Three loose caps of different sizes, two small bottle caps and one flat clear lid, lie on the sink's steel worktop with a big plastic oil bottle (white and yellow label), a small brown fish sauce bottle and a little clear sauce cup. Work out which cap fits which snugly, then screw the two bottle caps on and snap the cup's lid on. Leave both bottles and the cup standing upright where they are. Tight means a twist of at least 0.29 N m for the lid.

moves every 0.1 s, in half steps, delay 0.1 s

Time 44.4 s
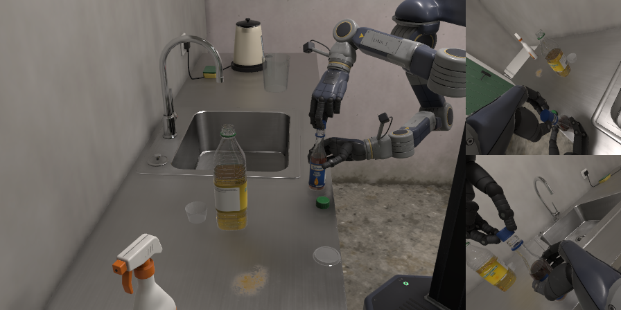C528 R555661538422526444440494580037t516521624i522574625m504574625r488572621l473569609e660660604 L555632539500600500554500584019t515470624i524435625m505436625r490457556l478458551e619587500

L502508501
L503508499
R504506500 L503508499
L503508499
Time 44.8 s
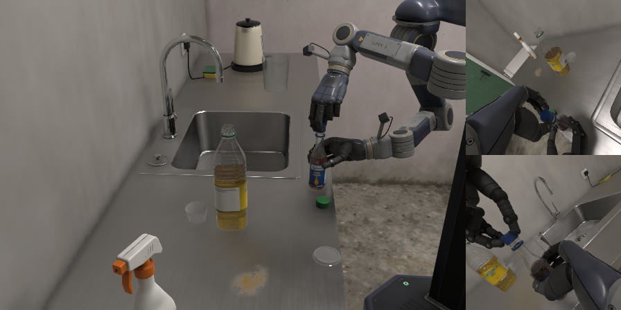C528 R555661538421525444441494580037t516521624i521574626m504574625r488572622l473569609e660660604 L555634539499600500554500584019t515470624i524435625m505436625r490457556l478458551e619588500

L502508501
L502506501
hold
L504502500
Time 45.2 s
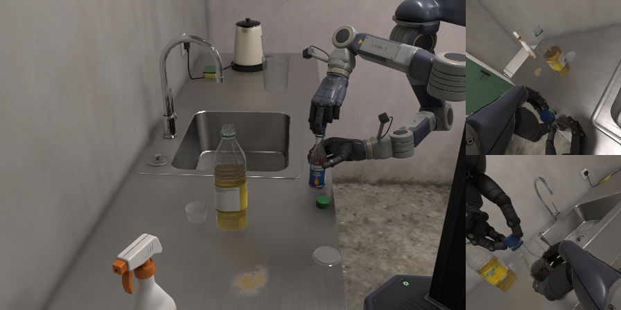C528 R555661538421525444440494580037t516521624i521574626m504574625r488573622l473569609e660660604 L555635539499600500554500584019t515470624i524435625m505436625r490457556l478458551e619589500

hold
hold
L502502501501542498500e508498456
L503502499501586498500
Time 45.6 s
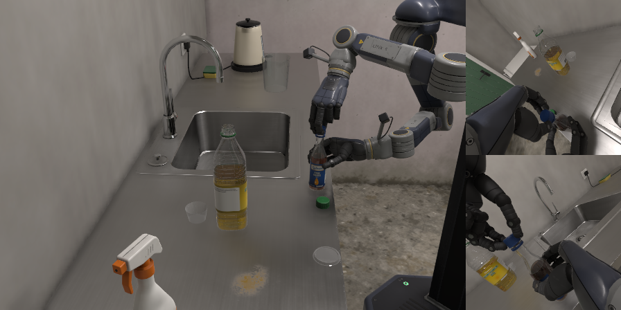C528 R555661538421525444440494580037t516522624i521574626m504574625r488573622l473569609e660660604 L555636539499600500557500582019t515470624i524435625m505436624r490457556l478458551e619589500

L504502495502602501500e533500393
L505502498502604501500
L504502500503604499500
Rt499540484m501486496 L504502501503604499500e534532427
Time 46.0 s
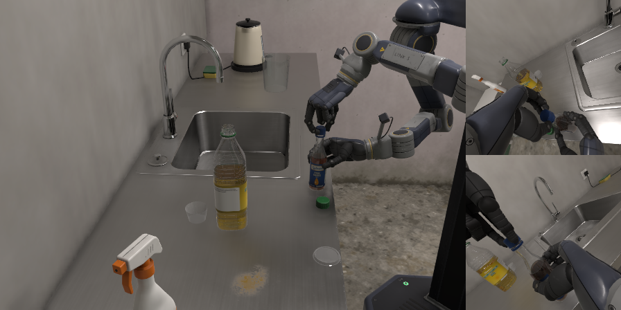C528 R555661538421525444441494580037t516521624i521574626m504574625r488573622l473569609e660661604 L555636538500600501598500520019t515470624i524435625m505436624r490457556l478458551e624590480

L502502501502598501500e532520446
L503502499502590501500
L503502499502588501500
L501502498502586501500
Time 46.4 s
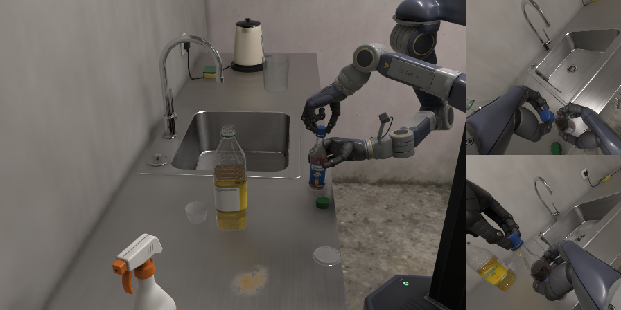C528 R555661538421525444441494580037t515521624i521574626m505574625r488573622l473569609e660660604 L555636538501600501587499452019t515470624i524435625m505436624r490457556l478458551e630595469

L500502500502588501500
L500502500500590500500e475514544
L502502501500590500500
L501502503500580500500
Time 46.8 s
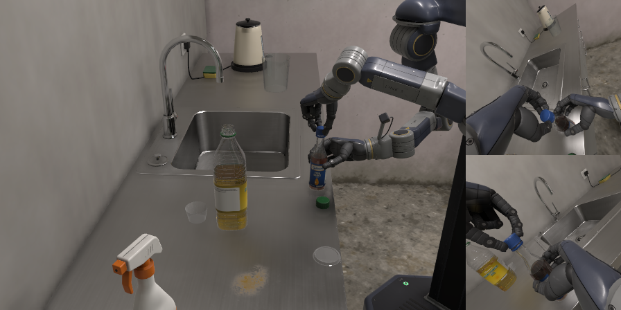C528 R555661538421525444440494580037t515521624i521574626m505574625r488573622l473569609e660660604 L555636538501600500539500408019t515470624i524435625m505436624r490457556l478458551e628601474

L501502503501566498500
L502502501501558498500
L503502499500546500500t500488496i499507498m501505498
L504500501500524500500t500499500i500501500m500501500
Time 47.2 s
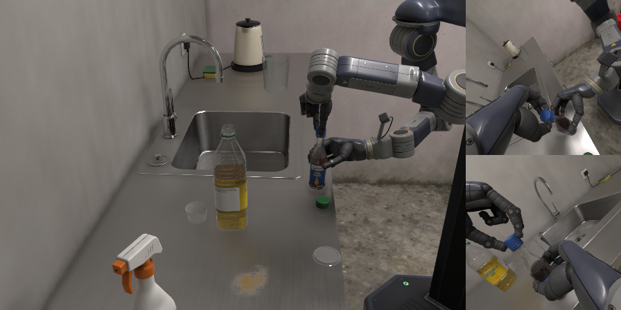C528 R555661538421525444441494580037t515521624i521574626m505574625r488573622l473569609e660661604 L554636538502600501491502400019t515470624i524435625m505436624r490457556l478458551e621597490

L504500500t500501500i500499500m500499500
Lt500502500i500497500m499498500
Lt500503500i500496500m500496500
Lt500506500i500495500m500494500r500501502l500501501
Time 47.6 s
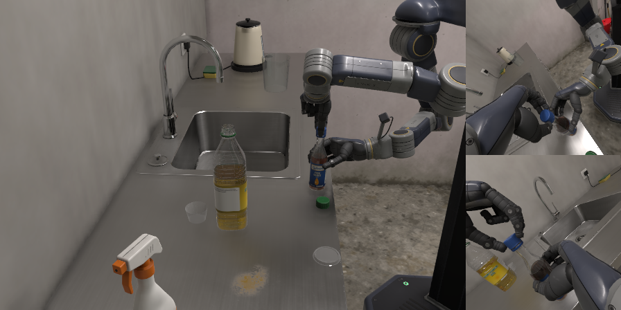C528 R555661538421525444441494580037t515521624i521574626m505574625r488573622l473569609e660661604 L555636538502600501485501401024t515472624i524433625m505434625r490457556l478458551e619595496

Lm501493500r500501504l500502504
Lm501496500l501503504
Lr500501506l501501505
hold
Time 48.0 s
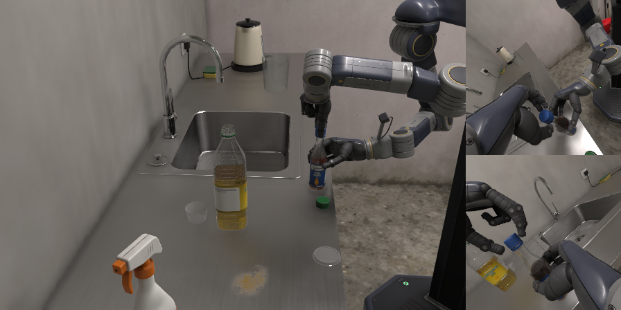C528 R555661538422525443441495580037t515521624i521574626m505574625r488573622l473569609e660661604 L555636538502600501485501401035t515478624i524428625m506428625r490459561l478461555e619595496

Lm500501501r500501505l501500503
Ll500500502
L502500501497490501500l500500502
L502500501497466501500r500500501e517516438
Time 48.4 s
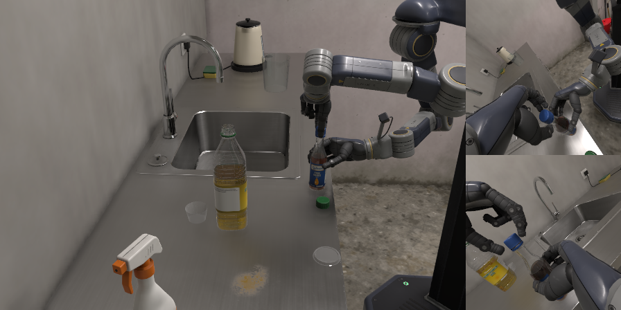C528 R555661538422525443440495580037t515521624i521574626m505574625r488573622l473569609e660661604 L554636538502600501486501401034t515478624i524428625m506428626r490460565l478461558e619595496

L503500499500448500500
L505498498502442501500
L504498500502428501500
L504500501500414500500e538508429
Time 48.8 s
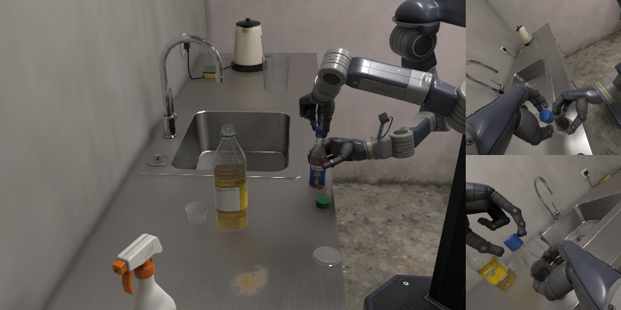C528 R555661538422525444441494580037t515521624i521574626m505574625r488573622l473569609e660661604 L555636538501600500533500406034t515478624i524428625m506429626r490460566l478461559e626601477

Rt498540484r501493498 L505500504500410500500
L505498504500412500500e521470463
L503500503500414500500
Re501500498 L503500503500414500500e500472500
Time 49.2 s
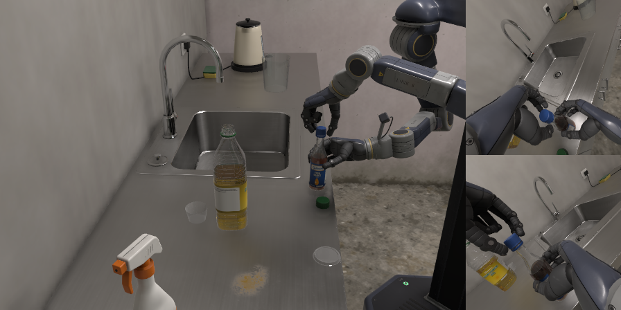C528 R555661538422525443440494580037t515521624i521574626m505574625r488573621l473569609e660661604 L555636538501600500584500446034t515478624i524428625m506429626r490460566l478461559e631596468

L503500503502412501500
L501500503500406500500
L501500503500400500500e466468560
L500498504500398500500
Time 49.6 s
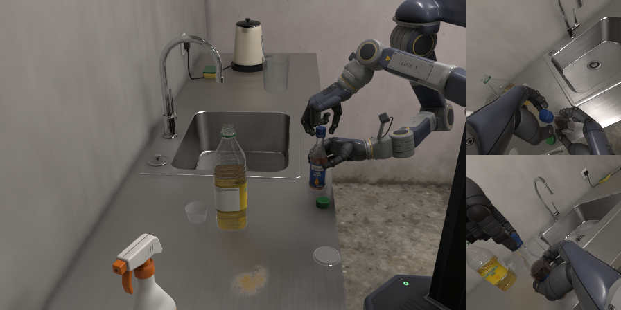C528 R555661538421525444441495580037t515521624i521574626m505574625r488573621l473569609e660661604 L555637538500600501600500503034t515478624i524428625m506429626r490460566l478461559e628592472

L499498502498398499500e464480589
L501500503499398497500
L504500501499408497500
L506500502498444499500
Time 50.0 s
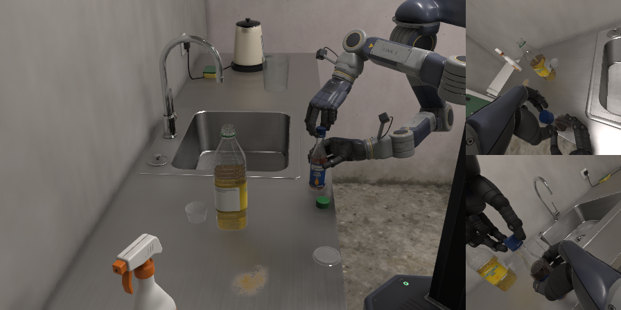C528 R555661538422525443440495580037t515521624i521574626m505574625r488573621l473569609e660661604 L555637539499600501571500571034t515478624i524428625m506429626r490460566l478461559e621588490

Rr501494499
hold
Lt500496501i500505500m500506500
Lt500489501i500512500m500513500
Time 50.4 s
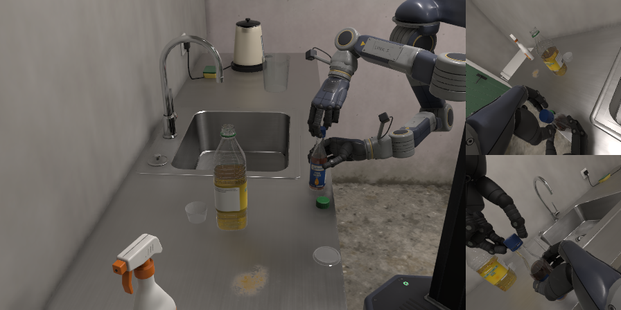C528 R555661538422525443440495580037t515521624i521574626m505574625r488573622l473569609e660661604 L555637538499600500558500581034t515478624i524428625m506429626r490460566l478461559e619589498

Lt500489500i500512500
Lt500494500i500506500m500501500
L502500501t501489496i499504498m500505497
Lt503474490i498511495m499512493r500500497l501500498
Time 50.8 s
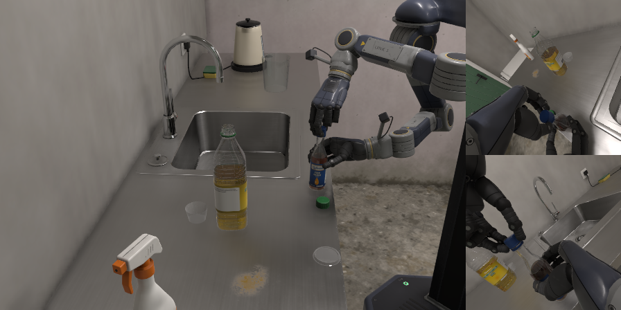C528 R555661539421525443441495580037t515521624i521574626m505574625r488573622l473569609e660661604 L555637539499600500558500581021t515473626i524436626m506436626r490460566l478461559e619588498

Lt505463483i497518493m499519491
Lt505461481i497521492m499520490r500500497l501499497
Lt505461481i496521492m499521490r500500497
Ll501500498
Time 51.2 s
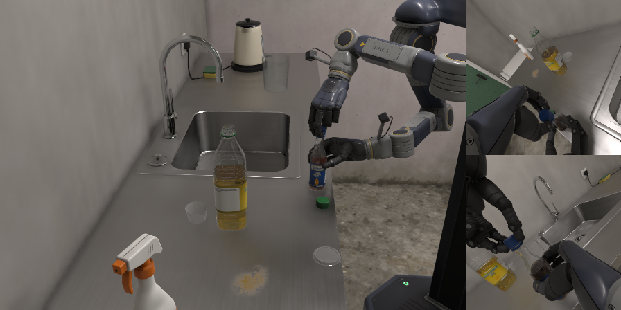C528 R555661538422525443441495580037t515521624i521574626m505574625r488573622l473569609e660661604 L555637539499600500558500581018t515469624i525436625m506437625r490460563l479460557e619589498

Lr500500497l500500498
Li497522491l500500498
Lm502519490r500499497l500500498
hold
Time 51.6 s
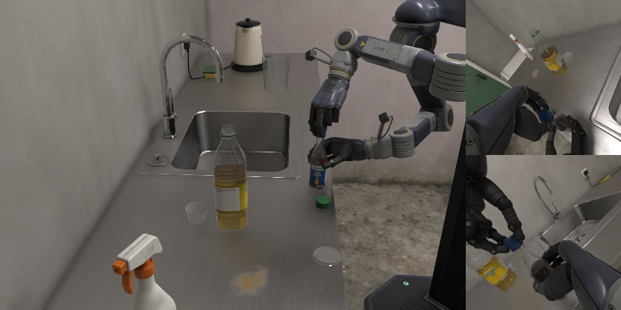C528 R555661538422525443440495580037t515521624i521574626m505574625r488573622l473569609e660661604 L555637539499600500559500581017t515469624i524436625m503438625r490460560l479460554e619589498

Lt504462481m502519491r500499497l500499498
hold
Lt503462482i496521492m499518491r500499498l500499498
L502498501500506500500t503463483i496519493l500499499
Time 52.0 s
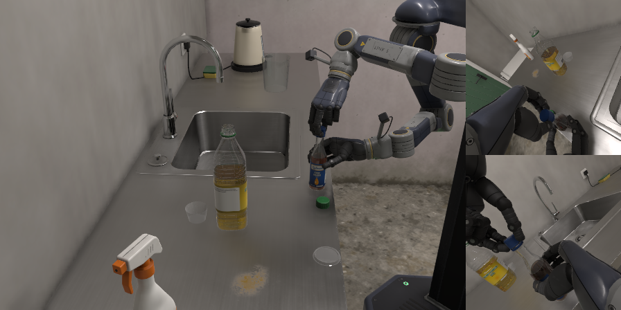C528 R555661539421525444441495580037t515521624i521574626m505574625r488573622l473569609e660661604 L555637538499600500558500581018t516470624i524436625m508437626r490458557l478459552e619589498

L502498501500530500500e508490467
L503498499500554500500t504464483m500518491r499499499
L503498497500564500500
L503498499503566499500
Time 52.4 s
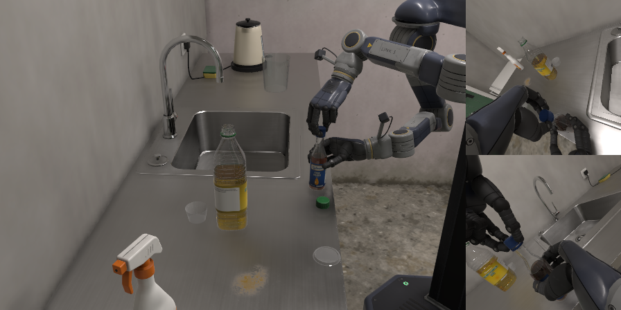C528 R555661538422525443440495580037t515521624i521574626m505574625r488573622l473569609e660661604 L555637538500600500578500562018t515470624i523436625m506438625r490458556l478458551e620587492

L503498499502566501500e525504435
L502498501502566501500
L502498501500564500500
L502498501500564500500
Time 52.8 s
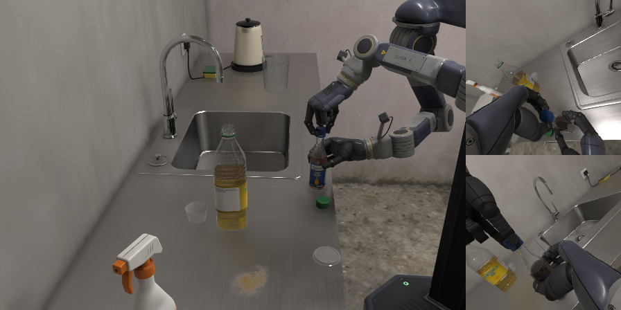C528 R555661538421525444441495580037t515521624i521574626m505574625r488573622l473569609e660661604 L555637538500600501599500517018t516470624i523436625m506438625r489457556l478458551e625589478

L503498499502566501500t502464484m499517492e521516461
L503498499502566501500
L501498498500566500500
L500498500500566500500
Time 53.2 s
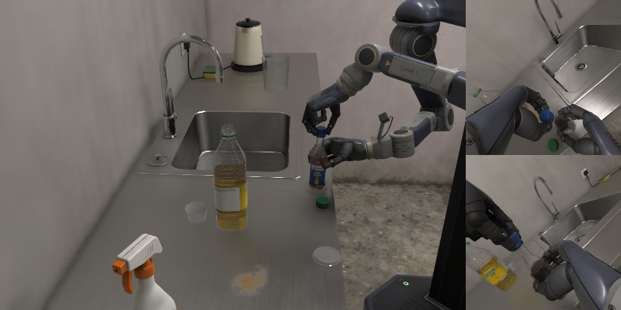C528 R555661538421525444441495580037t515521624i521574626m505574625r488573622l473569609e660661604 L555637538501600501592500462018t515470624i523436625m505438625r489457556l478458551e630595469

L500498500502566501500
L502498501502564501500
L502498501500558500500e492516516
L502498501500548500500
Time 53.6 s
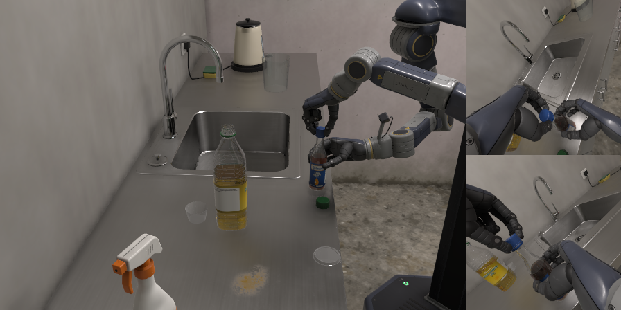C528 R555661538421526444441495580037t515521624i521574626m505574625r488573622l473569609e660661604 L555637538501600502569500428018t517470624i523435625m505438625r489457556l478458551e630600469

R502506501500498500500 L502498501499536502500
L504498501499524502500t498465484i498521492m500515493
L504498501500518500500
Rt499540484i500477494m500486496r499494499 L502498501500518500500
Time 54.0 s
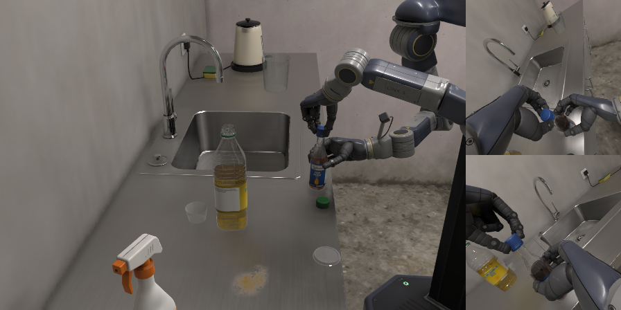C528 R555661539421525443440495580037t515521624i521573626m505574625r488573622l473569609e661660604 L555637538500600501550501413017t519470624i523435626m505440625r489457556l478458551e628602473

R501506498 L502498501500518500500t495465484m500513493
L502498501500518500500
L502498501500518500500t494466485m500512494
L504498501500516500500i497520492
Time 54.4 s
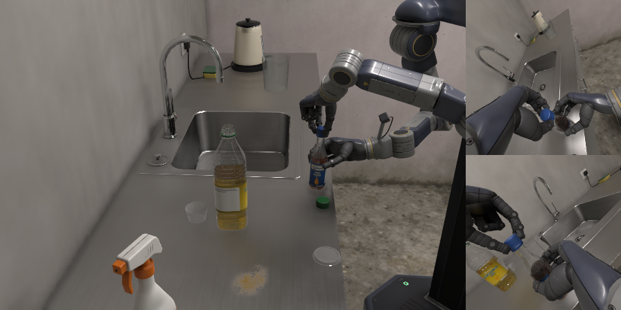C528 R555661539421525444441495580037t515521624i522573626m504574625r487572622l473569609e660660604 L554637538501600501539501408017t519470624i524435626m505440625r489457556l478458551e627602475

L504496501500516500500t493466484m501512494
L502496501500518500500
L502498501500518500500
L504498501500518500500
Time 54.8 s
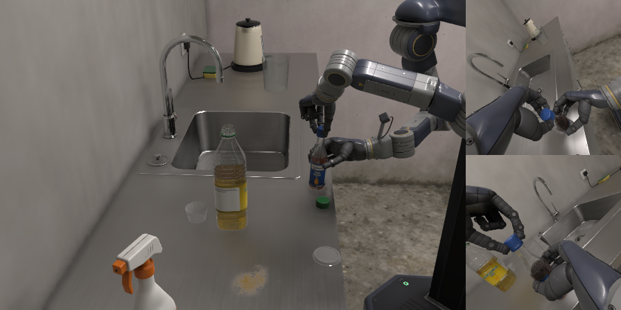C528 R555661539421525444441495581037t515521624i522573626m504574625r487572622l473569609e660660604 L554637538501600501528501404017t519469624i525435626m506440625r489457556l478458551e625602478

L504496501500518500500t492466484i496521492
L504496501500518500500
L502496501500512500500
L502496501500508500500t490466483
